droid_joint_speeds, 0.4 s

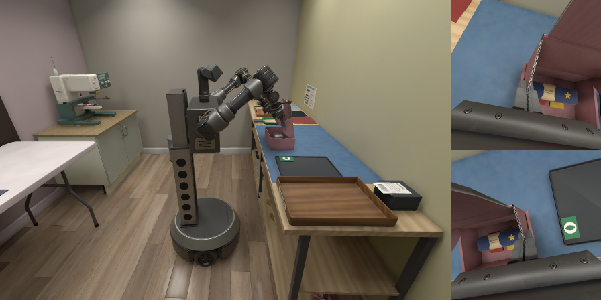R joints 131 1 -111 99 -69 11 12, 558 -28 176, 45 -4 -89, -9 -100 0, 2. L joints 126 32 -109 123 -71 -12 -5, 565 197 162, 61 -6 -79, -9 -100 0, 2. Torso joints 588. Base. Camera 100 -1305 615, 5 90 -42, 100 -6 -2

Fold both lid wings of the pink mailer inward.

[0.08, -0.26, -0.15, 0.58, -0.05, -0.74, 0.90, 1.00, -0.04, -0.26, -0.41, 0.52, -0.08, -1.07, 0.91, 1.00, 0.000, 0.000, 0.000, 0.000]
